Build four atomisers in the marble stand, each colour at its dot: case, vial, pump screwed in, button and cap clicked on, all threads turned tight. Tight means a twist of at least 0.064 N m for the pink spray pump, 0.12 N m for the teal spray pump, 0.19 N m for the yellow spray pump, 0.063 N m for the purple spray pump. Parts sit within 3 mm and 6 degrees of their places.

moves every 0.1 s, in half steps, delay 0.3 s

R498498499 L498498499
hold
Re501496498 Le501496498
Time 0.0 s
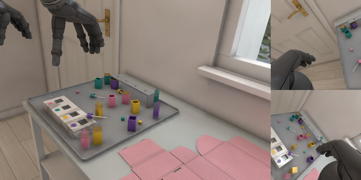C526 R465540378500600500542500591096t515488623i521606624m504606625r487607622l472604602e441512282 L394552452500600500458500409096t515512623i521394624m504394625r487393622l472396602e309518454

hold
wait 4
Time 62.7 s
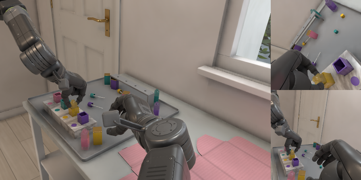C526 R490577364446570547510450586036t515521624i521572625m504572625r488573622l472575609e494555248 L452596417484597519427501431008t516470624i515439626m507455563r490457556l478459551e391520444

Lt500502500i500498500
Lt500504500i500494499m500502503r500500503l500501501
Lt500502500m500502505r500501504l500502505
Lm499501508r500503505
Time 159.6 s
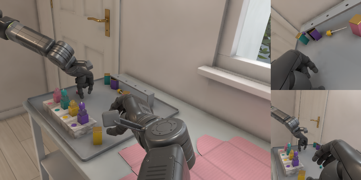C526 R490577364446570546510450586036t515521624i521572625m504572625r488573622l472575609e494555248 L454608458501600500458500409020t515477625i515429626m506457574r490460566l479461559e369538456

L498468499
L498486501
hold
hold
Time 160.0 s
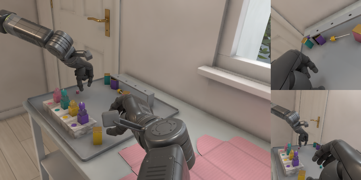C526 R490578364446570546510450586036t515521624i521572625m504572625r488573622l472575609e494555248 L454598458501600500458500409020t515477625i515429626m506457574r490460566l479461559e367534456

L481486497500508500500t501498500i500501500
L461478494500518500500t501495499i500503499m500500499r500500499
L438480492500528500500t500499500i499501500m499500500r499500500
L425494489500536500500m499500500r499500500
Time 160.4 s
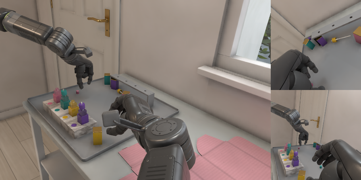C526 R490577364446570546510450586036t515521624i521572625m504572625r488573622l472575609e494555248 L454597458501600500458500409020t515477625i515429626m506457574r490460566l479461559e367533456

L418510488501540502500i500499500m500500501r500500501
L420522488501538502500e400514495
L437532490501532502500e424516493
L457532493500524500500e448514493
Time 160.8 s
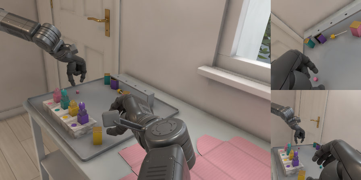C526 R490577364446570547510450586036t515521624i521572625m504572625r488573622l472575609e494555248 L444594456500600500444500417017t515475625i515430625m506457574r490460566l479461559e354533457

L481522497
L491508498m500500499
hold
hold
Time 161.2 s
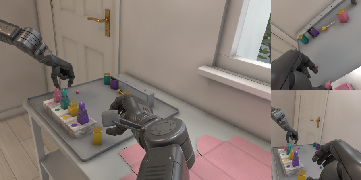C526 R490577364446570546510450586036t515521624i521572625m504572625r488573622l472575609e495555248 L432600455500600501427500432017t515475625i515430625m506457575r490460567l479461559e338536456

hold
L500518500
L500538500
L498548499
L498540499
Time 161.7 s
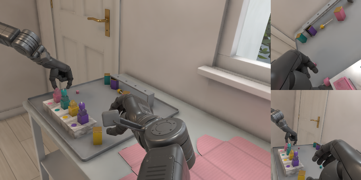C526 R490577365446570546510450586036t515521624i521572625m504572625r488573622l472575609e495555248 L431601455500600501426500433018t515476625i515430625m506457574r490460567l479461559e337536456

L498532499
L498524501
L498514501
hold
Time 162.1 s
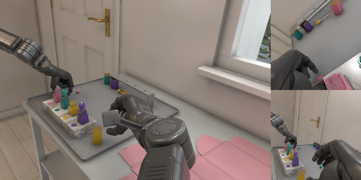C526 R490577365446570546510450586036t515521624i521572625m504572625r488573622l472575609e495555248 L431609455499600501426500433018t515476625i515430625m506457574r490460567l479461559e338539457

hold
Lt500496500
L498498499t500494500i500503501
Lt500494500
Lt500493499i500504500
Lt500494499i500507499
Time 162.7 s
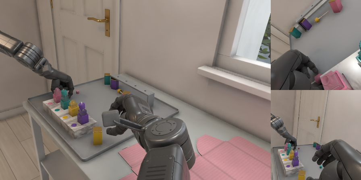C526 R490577364446570546510450586036t515521624i521572625m504572625r488573622l472575609e495555248 L431612455500600501426500433018t515476625i515430625m506457574r490460567l479461559e339541457

Lt500495500i500507500
Li500506500
Lt500499499i500504498r500500499
Lt501492497i501510496m500500498r500500497l500499499
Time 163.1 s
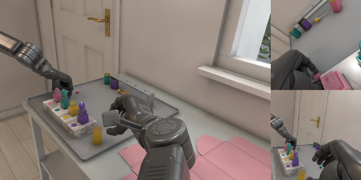C526 R490577365446570546510450586036t515521624i521572625m504572625r488573622l472575609e495555248 L431612455500600501426500433006t515467624i515434626m506457574r490460567l479461559e339541457

Lt502485494i503515494m500500497l500500497
Lt502483494i502514495m500500497r500500497l501500497
Li502514495m500500497r500500497l501499497
Lm500500497r500500497
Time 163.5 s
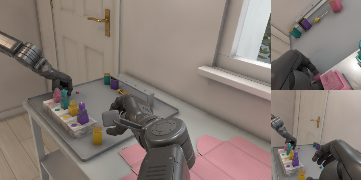C526 R490577365446570546510450586036t515521624i521572625m504572625r488573622l472575609e495555248 L431612455500600501426500433005t515467624i515438625m506456573r490460565l479461559e339541457

Lm500500497r500500497l500500498
Lm500500497r500500497l500500498
hold
L498488501498502499500m500500497r500499497l500499498
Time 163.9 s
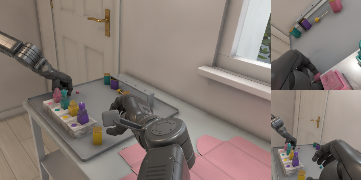C526 R490577365446570546510450586036t515521624i521572625m504572625r488573622l472575609e495555248 L431612455500600501426500433004t515466624i515437625m506456569r490460561l479460555e339541457

L498470501492500494500
L496456501486500487500m500500497l500499498
L494454500478500479500m500499498r499499499
L493460498472500474500e442496484
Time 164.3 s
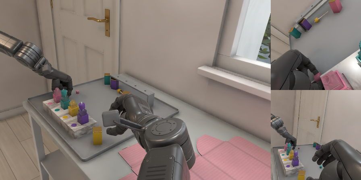C526 R490577365446570546510450586036t515521624i521572625m504572625r488573622l472575609e495555248 L431612455500600500426500433004t515466624i515437625m506456566r490460558l479460553e338541457

L493464498470500473500
L495466497468500471500r500498499l500499500
L495468495468498471500
L494468493470498471500
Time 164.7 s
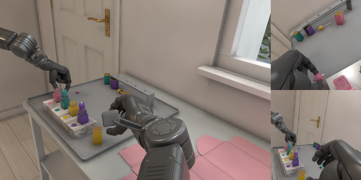C526 R490577364446570546510450586036t515521624i521572625m504572625r488573622l472575609e494555248 L431603454514598485426500433004t515466624i515437625m507455563r490458556l478459551e330540455

L494470491470500471500
L494472493470500471500
L496472493468500471500
L496474491470500473500
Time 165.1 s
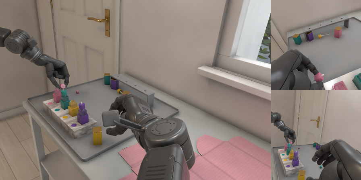C526 R490577365446570546510450586036t515521624i521572625m504572625r488573622l472575609e494555248 L431597452532588466426500433004t515466624i515437625m507455563r490457556l478458551e320541451

L495474489470500473500
L495476489470500471500
L497476488468500471500
L496476486468498471500
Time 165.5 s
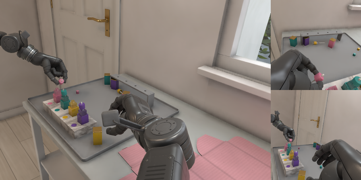C526 R490577365446570546510450586036t515521624i521572625m504572625r488573622l472575609e494555248 L430591450546572449426500433004t515466624i515437625m507455563r490457556l478458551e314543449

L496474485468498471500
L496478486472500474500
L497484490480500480500
L500488492486500487500
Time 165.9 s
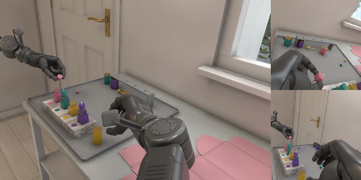C526 R490577365446570546510450586036t515521624i521572625m504572625r488573622l472575609e494555248 L430586448558551437427500432004t515466624i515437625m507455563r490457556l478458551e310545446

L502488491489500490500
L501488489489502490500
L500490492489500490500
L498490492489500489500
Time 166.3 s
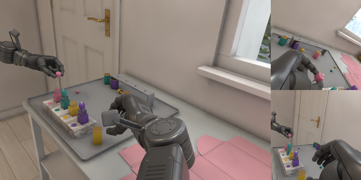C526 R490577365446570546510450586036t515521624i521572625m504572625r488573622l472575609e494555248 L430583446564535431427500432004t515466624i515437625m507455563r490457556l478458551e308548445

L497488490486500485500
L496486486483500482500
L496486486480498480500
L497490480475498478500
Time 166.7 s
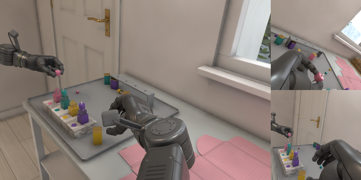C526 R490577365446570546510450586036t515521624i521572625m504572625r488573622l472575609e494555248 L430581444565525429426500432004t515466624i515437625m507455563r490457556l478458551e307554444

L499496480475498478500
L498500486484500486500
hold
hold
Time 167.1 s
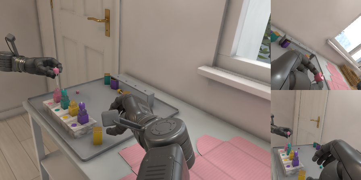C526 R490577364446570546510450586036t515521624i521572625m504572625r488573622l472575609e494555248 L430578441568506427427500432004t515466624i515437625m507455563r490457556l478458551e305566439

hold
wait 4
L499504498e499510496
L499508496501500502500e498512494
L499510496e500514494
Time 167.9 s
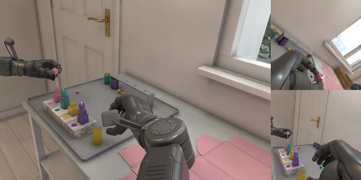C526 R490577365446570546510450586036t515521624i521572625m504572625r488573622l472575609e494555248 L430578440568500427427500432004t515466624i515437625m507455563r490457556l478458551e305574436

L499506498e500510494
L500508500e502514493
L500506500e500514494
L499508498e500516492
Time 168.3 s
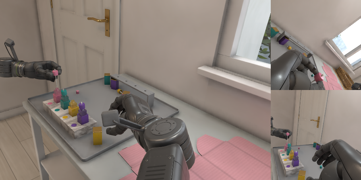C526 R490577365446570546510450586036t515521624i521572625m504572625r488573622l472575609e494555248 L430580439568501427427499432004t515466624i515437625m507455563r490457556l478458551e305575435

L499506498e500514492
L498504499
L498502501
hold
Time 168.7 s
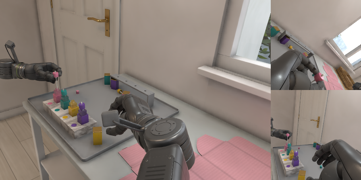C526 R490577365446570546510450586036t515521624i521572625m504572625r488573622l472575609e494555248 L430581439568501427427499432004t515466624i515437625m507455563r490457556l478458551e306578434

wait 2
L499508498502500501500
L499518498e502516491
L500526500e505526486
L500528500e506530484
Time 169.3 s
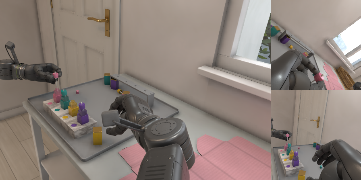C526 R490577364446570546510450586036t515521624i521572625m504572625r488573622l472575609e494555248 L430582439568501427427499432004t515466624i515437625m507455563r490457556l478458551e306579433

L500528500e506530484
L498530499e506530482
L498530501e506530482
L499528498e506528482
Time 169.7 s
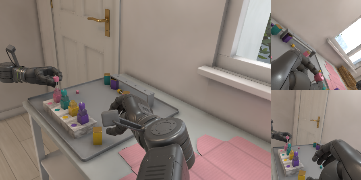C526 R490577364446570546510450586036t515521624i521572625m504572625r488573622l472575609e494555248 L430586439568502427427500432004t515466624i515437625m507455563r490457556l478458551e307583431

L500520500e506524484
L500514500t500484495i502515496e505518486
hold
hold
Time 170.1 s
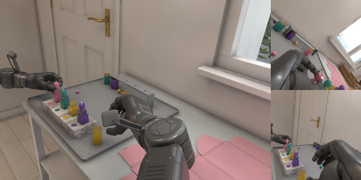C526 R490577364446570546510450586036t515521624i521572625m504572625r488573622l472575609e495555248 L430592439568502427427500432004t515466624i515437625m507455563r490457556l478458551e308589428

hold
hold
Lt500492498i501508498
Lt500499500i500499500
